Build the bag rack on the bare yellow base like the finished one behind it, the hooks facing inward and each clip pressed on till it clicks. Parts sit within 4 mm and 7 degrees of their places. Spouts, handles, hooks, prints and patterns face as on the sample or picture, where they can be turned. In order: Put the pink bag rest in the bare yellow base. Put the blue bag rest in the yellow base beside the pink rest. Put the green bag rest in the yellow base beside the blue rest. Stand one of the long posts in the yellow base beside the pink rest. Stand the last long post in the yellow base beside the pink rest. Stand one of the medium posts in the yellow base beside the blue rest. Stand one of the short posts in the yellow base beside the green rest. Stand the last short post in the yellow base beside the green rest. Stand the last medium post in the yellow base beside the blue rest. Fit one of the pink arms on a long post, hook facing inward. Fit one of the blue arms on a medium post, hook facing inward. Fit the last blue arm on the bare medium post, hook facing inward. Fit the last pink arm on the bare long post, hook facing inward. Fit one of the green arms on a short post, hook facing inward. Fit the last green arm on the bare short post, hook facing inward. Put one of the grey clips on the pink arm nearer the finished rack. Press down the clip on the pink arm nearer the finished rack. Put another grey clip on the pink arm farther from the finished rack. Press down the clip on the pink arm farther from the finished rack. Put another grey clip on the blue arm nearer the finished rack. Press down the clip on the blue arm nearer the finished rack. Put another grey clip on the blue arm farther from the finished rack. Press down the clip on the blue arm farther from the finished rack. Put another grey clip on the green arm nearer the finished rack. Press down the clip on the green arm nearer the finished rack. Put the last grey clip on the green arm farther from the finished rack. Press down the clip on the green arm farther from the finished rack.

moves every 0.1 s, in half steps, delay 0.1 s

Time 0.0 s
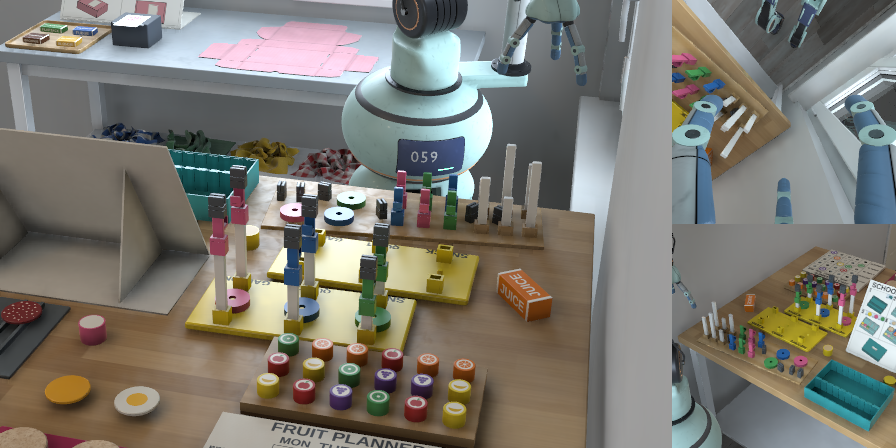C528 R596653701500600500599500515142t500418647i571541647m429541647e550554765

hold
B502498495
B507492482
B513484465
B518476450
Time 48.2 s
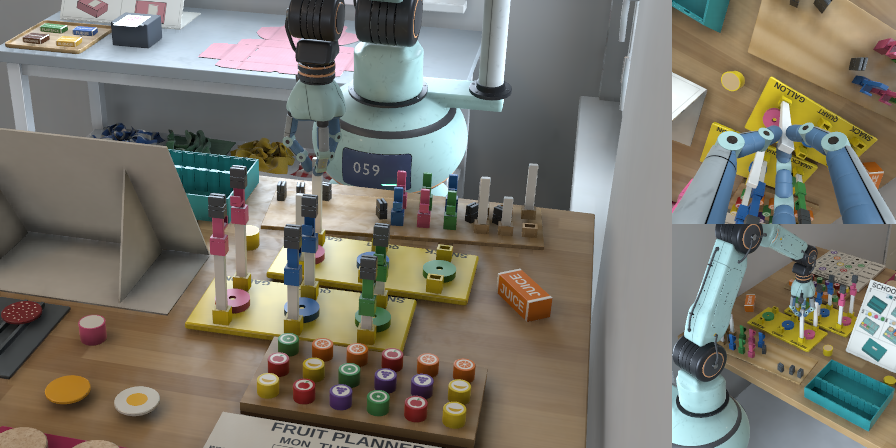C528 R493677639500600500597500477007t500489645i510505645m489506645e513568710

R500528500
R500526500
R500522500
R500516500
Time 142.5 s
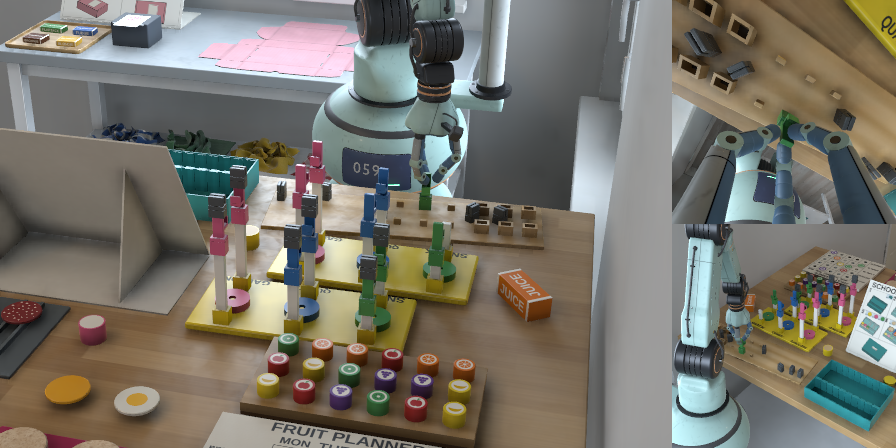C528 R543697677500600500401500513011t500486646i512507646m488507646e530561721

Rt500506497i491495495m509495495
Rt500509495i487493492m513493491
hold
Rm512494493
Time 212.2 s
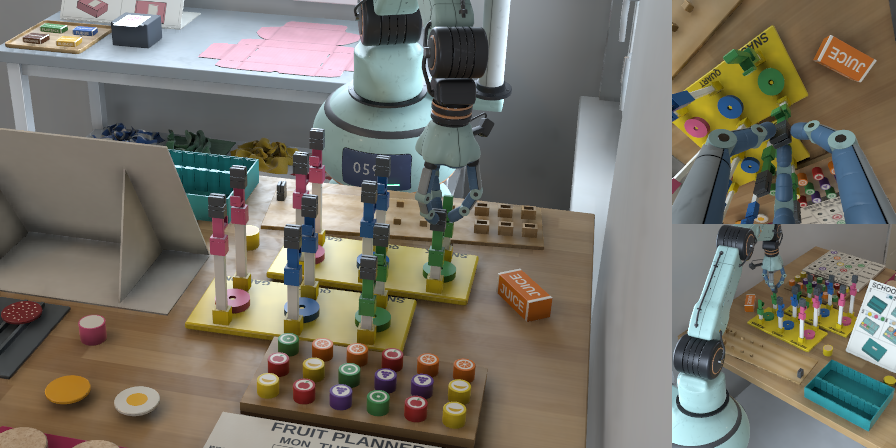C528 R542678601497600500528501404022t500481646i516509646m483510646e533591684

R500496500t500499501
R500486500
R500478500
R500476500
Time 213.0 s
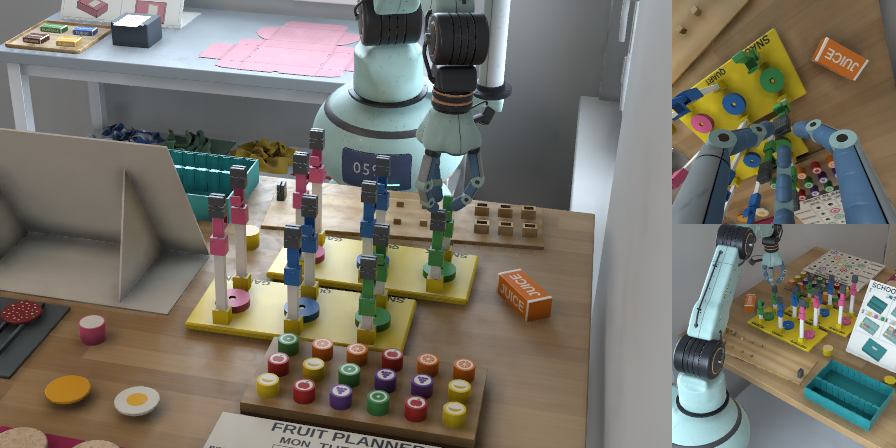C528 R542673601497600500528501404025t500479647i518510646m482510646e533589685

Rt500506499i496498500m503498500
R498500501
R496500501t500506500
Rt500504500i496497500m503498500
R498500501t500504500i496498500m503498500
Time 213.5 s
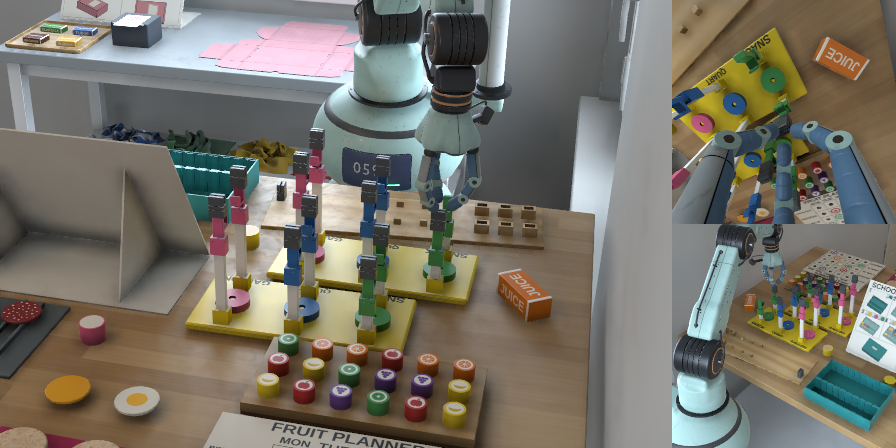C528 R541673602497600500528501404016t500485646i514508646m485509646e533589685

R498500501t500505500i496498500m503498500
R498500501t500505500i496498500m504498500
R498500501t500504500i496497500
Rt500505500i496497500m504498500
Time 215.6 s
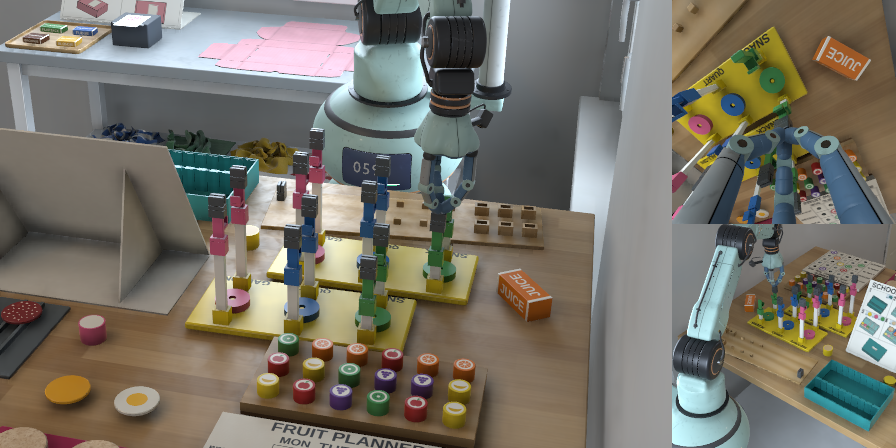C528 R541675602497600499528500404000t500495646i505504647m493504646e533589685

R497494499
R500488500m514492491
R500486500
hold
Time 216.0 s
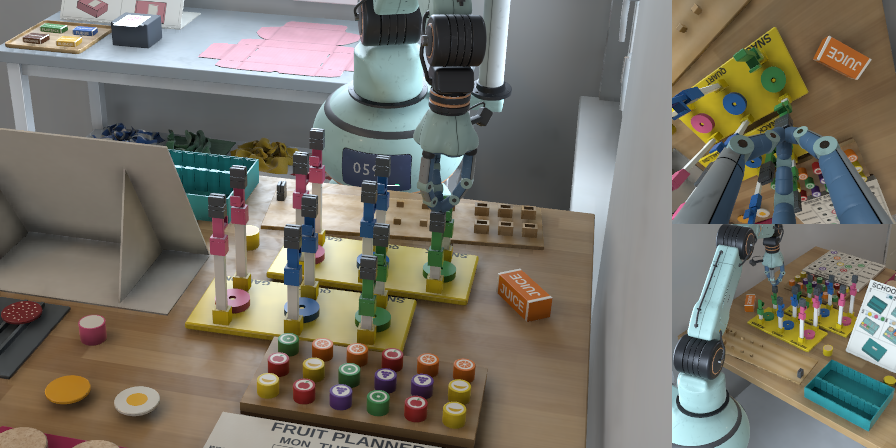C528 R541674602497600500528501404000t500495647i505504647m493504646e532589685

R500498500
hold
hold
R499482503t500510495i487491491m511493493
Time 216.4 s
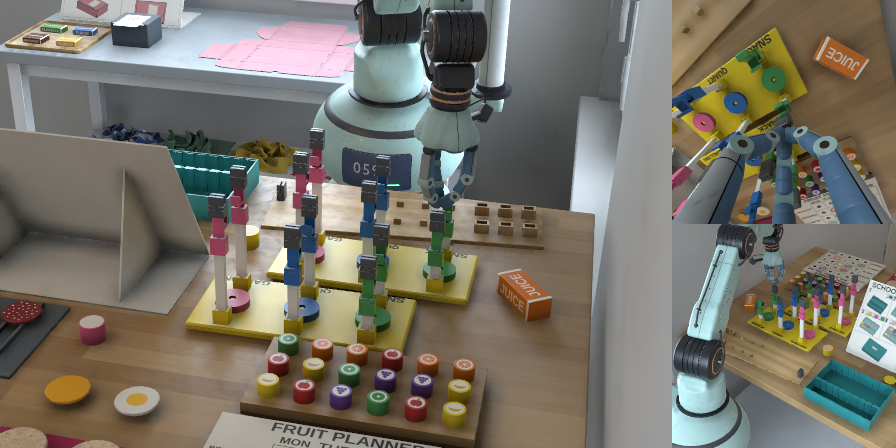C528 R541672602497600500528501404000t500495647i505504647m493504646e533589686

R494464508500502500500t500498498i499498496m501499497
R477452527500504500500t500484499i512506499m489506500
R462450549500506500500t500480499i517509499m485509500
R449458568500508500500i515509501
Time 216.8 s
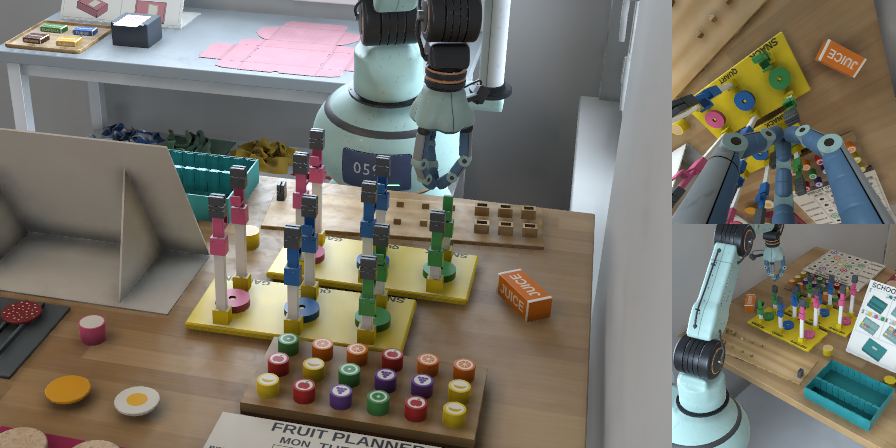C528 R538665605497600500526500404008t500487646i509506646m489506645e531585689

R440472578502508499500t500492501m492505501
R436484583502510499500
R437490581502512499500
R436492583502512499500t500501500i500499500
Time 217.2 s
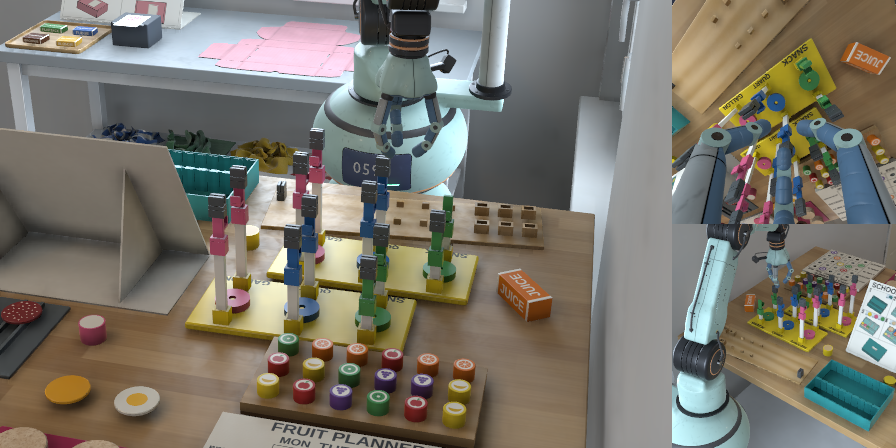C528 R525659622498600500520500402034t500474647i521513647m479512646e525571704

R437492583500510500500
R436492583500510500500
R437492583502512499500
R437492581502512499500
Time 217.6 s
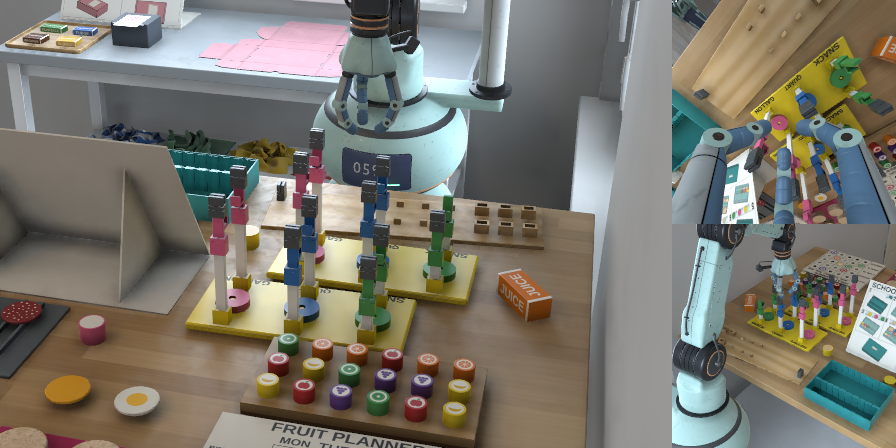C528 R511657641498600499511499401033t500475647i521512647m479512646e521562719

R435492582502510499500
R435492582502510499500
R436492583503512501500
R437492583503512501500
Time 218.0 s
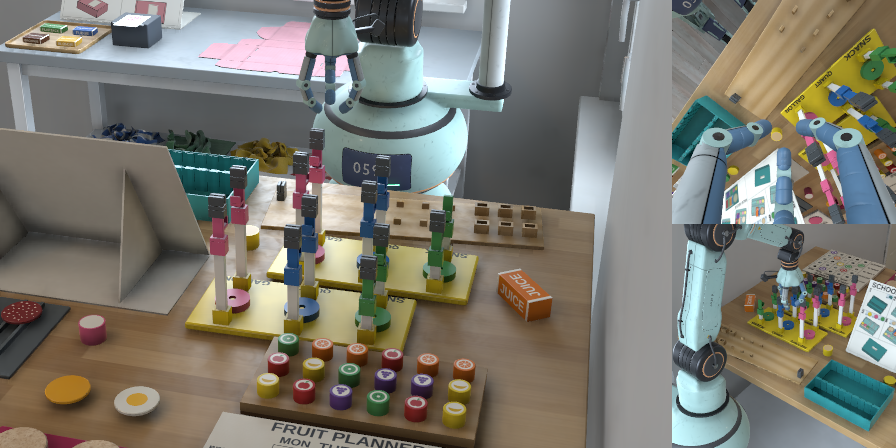C528 R497655659500600500503500400033t500475647i521512647m479512646e520557733

R437494583502512499500
R436506579500510500500
R439522576501510502500
R450546564503510501500
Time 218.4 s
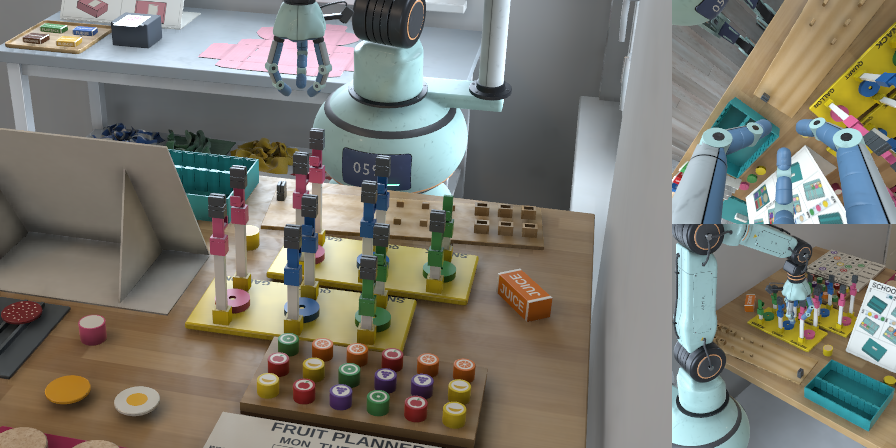C528 R483656677500600499494499400033t500475647i521512647m479512646e522554744

R462568545502510499500
R477586525500510500500
R489594510501508502500
R497594503
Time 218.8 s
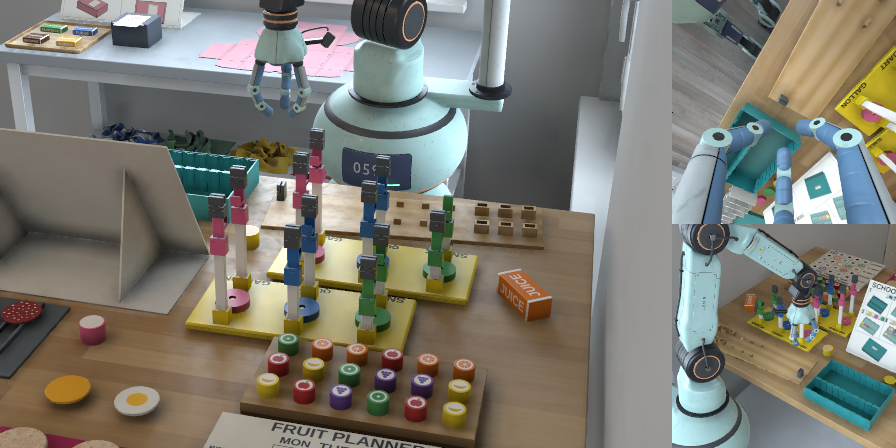C528 R476672685501600500487500401033t500475647i521512647m479512646e519555741

R500594500
R500590500500502500500
R500586500
R500564500
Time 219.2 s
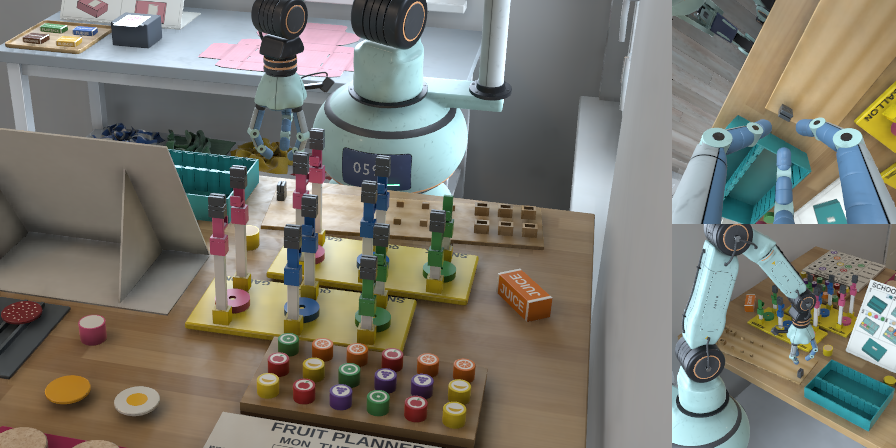C528 R476694686500600500485500401033t500475647i521512647m479512646e508561726

R502544499
R500520500
R500506500
hold
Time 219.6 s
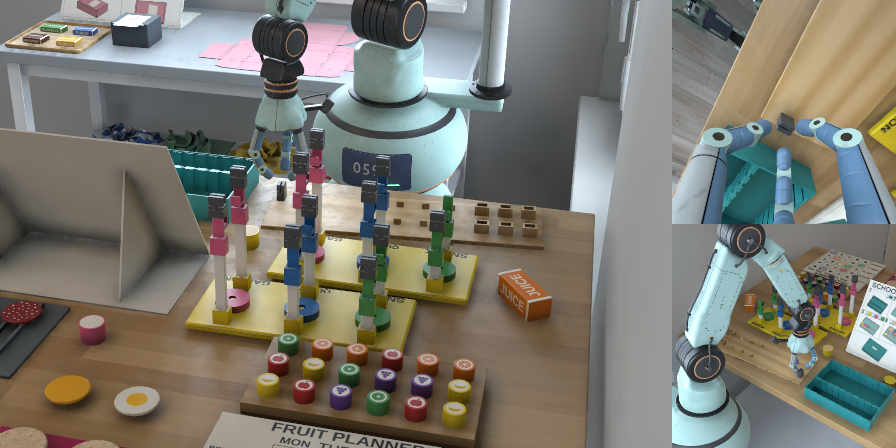C528 R476700686500600500485500401033t500475647i521512647m479512646e505564721

hold
R500512500
R500526500
R500530500
R500524500
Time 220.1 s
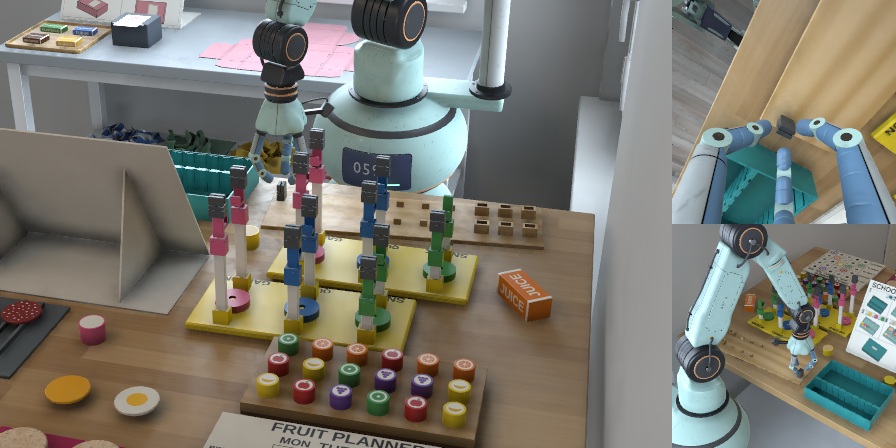C528 R476703686500600500485500401033t500475647i521512647m479512646e503565719

R501514502
hold
hold
R500500500
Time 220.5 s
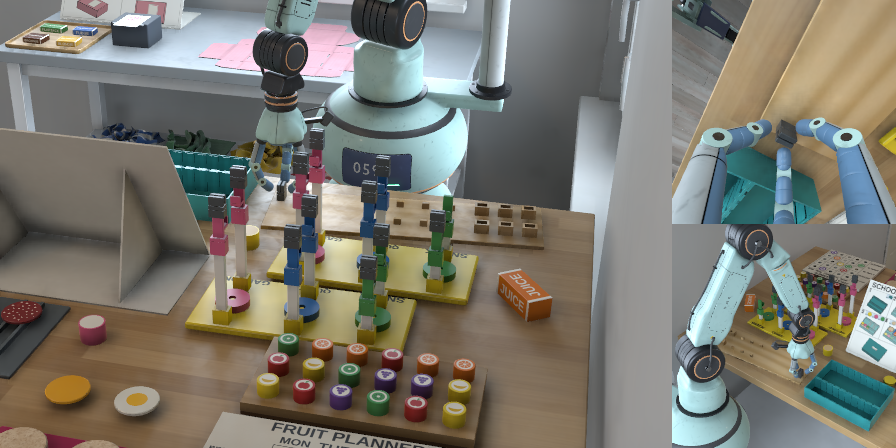C528 R476706686500600500485500401033t500475647i521512647m479512646e502567717

Rt500505500i495498500m505497500
Rm509495500
Rt500505500i495498500m506497500
Rt500505500i495497500m505497500
Rt500505500i496497500m503498500
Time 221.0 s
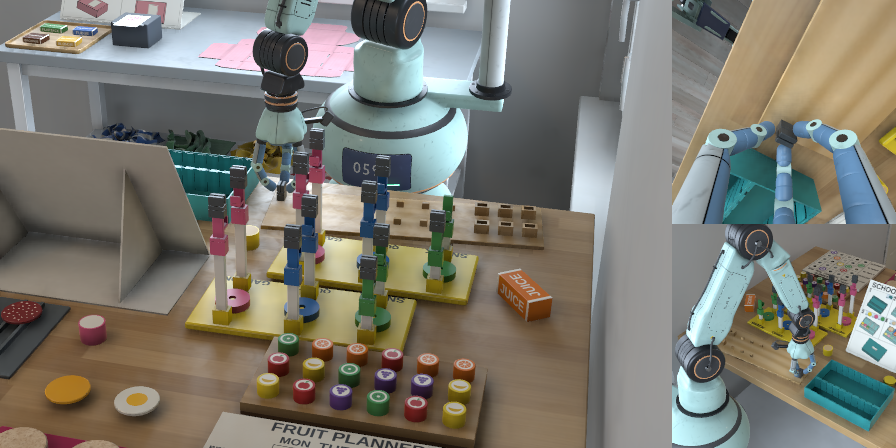C528 R476706686500600500485500401022t500480647i517510647m485509647e502567717

Rt500503499i496497498m504497498
Rt500505497i492496496m509495496
Rt500508495i488494493m513493493
hold
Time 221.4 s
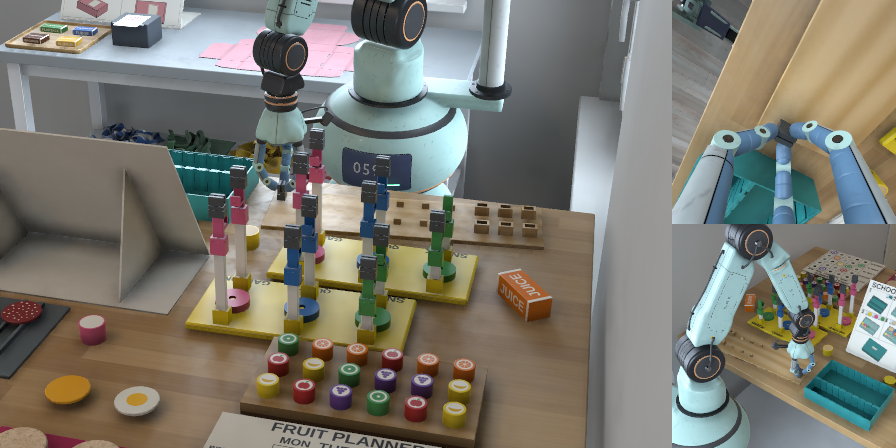C528 R476706686500600500485500401015t500484646i514508646m487507646e502567717

Rt500507497
hold
hold
R501484497
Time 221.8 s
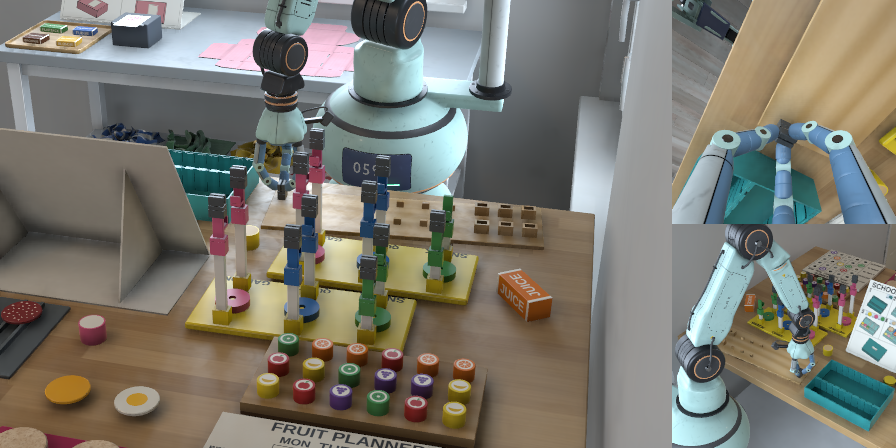C528 R476706686500600500485500401013t500485645i514507646m487506646e502567717

R505464496500496500500
R516444486500488500500
R531432474500480500500
R548432460498468501500
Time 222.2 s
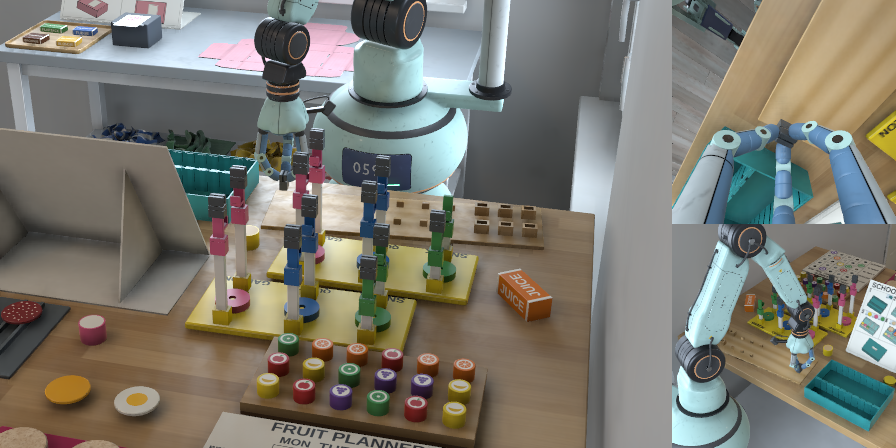C528 R478699684500600500489500401013t500485645i514507646m487506646e506563722

R559440450498458501500
R567448441500452500500
R570454438499450498500
R572458439497450499500
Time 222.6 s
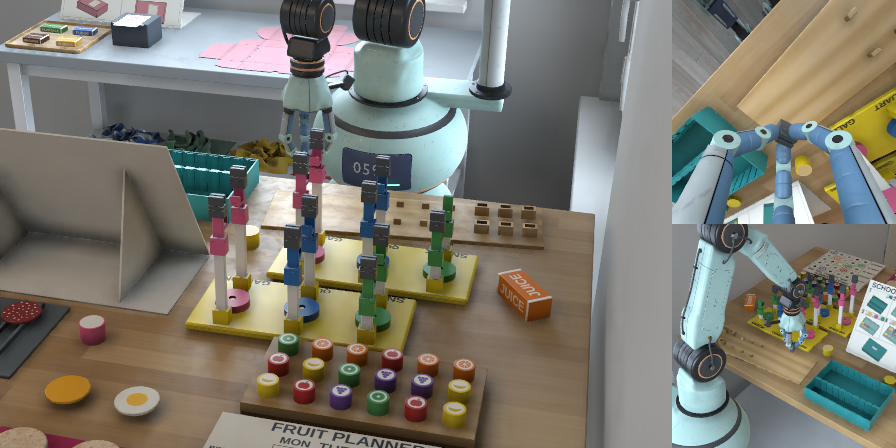C528 R490686674499600499518499402013t500485645i514507646m487506646e515559728

R570460440497452499500
R572458439497452499500
R570460440499452498500
R572458437499450498500
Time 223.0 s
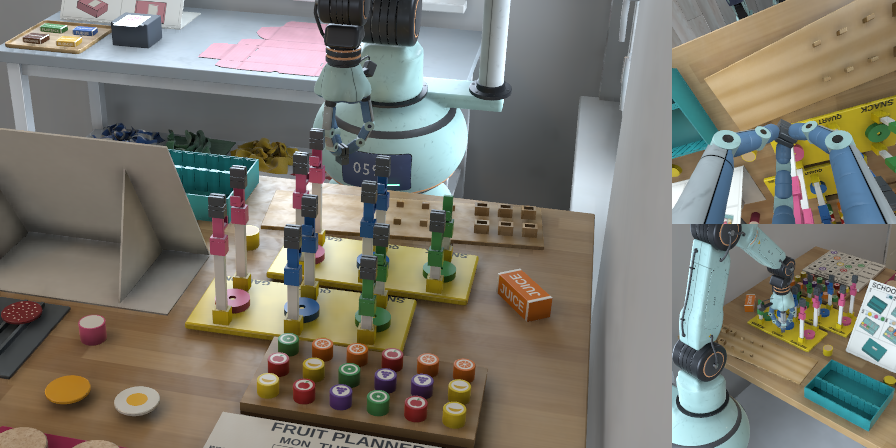C528 R505677661500600498553499415013t500485645i514507646m487506646e519559728

R570460440497452497500
R568460441497452497500
R570458440497452499500
R572458437499452498500
